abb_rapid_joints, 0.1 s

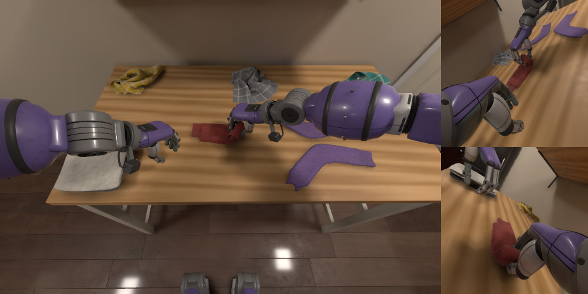R joints 98 42 -104 93 78 -19 -5, 530 -56 821, 10 15 -98, 53 83 18, 11, tips 15 31 124, 21 57 125, 4 57 125, -13 52 122. L joints 108 64 -113 128 37 -41 52, 420 150 862, 1 -1 -100, -82 57 -1, 32, tips 15 -23 124, 21 -70 125, 4 -70 125, -13 -70 121. Torso joints 437. Base. Head 0 57. Camera 154 0 1307, 54 0 -84, 0 -100 0
T_ROB_R: MoveAbsJ [97.6,41.8,-103.6,92.8,78.0,-18.6,-4.6], vmax, fine, tool0;
T_ROB_R: g_MoveTo 11.1;
T_ROB_R: Set_thumb [15.0,31.3,123.9];
T_ROB_R: Set_index [21.1,57.5,125.5];
T_ROB_R: Set_middle [4.2,57.3,125.0];
T_ROB_R: Set_ring [-12.8,52.4,121.8];
T_ROB_L: MoveAbsJ [107.6,64.0,-113.0,128.1,37.0,-41.0,52.3], vmax, fine, tool0;
T_ROB_L: g_MoveTo 31.7;
T_ROB_L: Set_thumb [14.9,-23.5,124.1];
T_ROB_L: Set_index [21.0,-70.3,125.1];
T_ROB_L: Set_middle [3.9,-70.0,125.1];
T_ROB_L: Set_ring [-12.7,-70.3,121.3];
Set_torso [437.5];
Set_base [0.0,0.0,0.0];
Set_head [-0.1,57.2];

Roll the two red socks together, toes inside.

T_ROB_R: MoveAbsJ [97.9,42.0,-104.8,92.8,78.9,-16.4,-5.3], vmax, fine, tool0;
T_ROB_R: g_MoveTo 0.0;
T_ROB_R: Set_thumb [14.9,33.9,123.4];
T_ROB_R: Set_index [20.9,54.2,124.5];
T_ROB_R: Set_middle [4.2,55.7,124.7];
T_ROB_R: Set_ring [-12.7,52.0,121.7];
T_ROB_L: Set_index [20.7,-70.0,124.9];
T_ROB_L: Set_middle [3.8,-70.1,125.1];
Set_base [0.0,-0.1,0.0];
